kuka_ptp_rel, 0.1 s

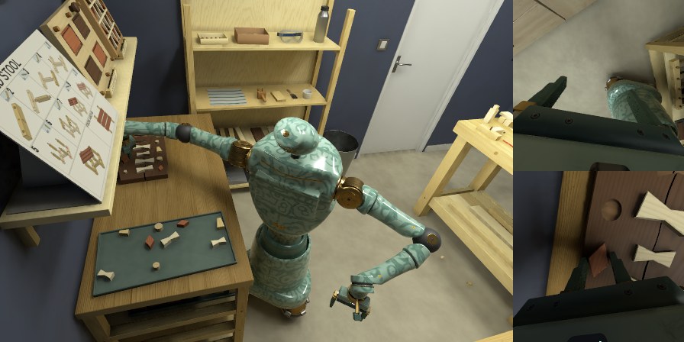R joints 125 101 -97 51 104 -112 -83, 222 -834 909, -8 -20 -98, -93 37 0, 40. L joints 26 81 -45 124 86 -81 67, 348 383 701, 0 0 -100, 0 -100 0, 110. Torso joints 214. Base. Camera 1039 207 1869, -71 -28 -64, -43 90 8

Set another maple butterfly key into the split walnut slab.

R: PTP_REL {A1 0.03, A2 -0.19, A3 1.93, A4 0.25, A5 -0.04, A6 -2.28, A7 1.00}
L: PTP_REL {A1 -0.01, A2 0.01, A3 0.00, A4 -0.03, A5 0.00, A6 0.04, A7 -0.05}
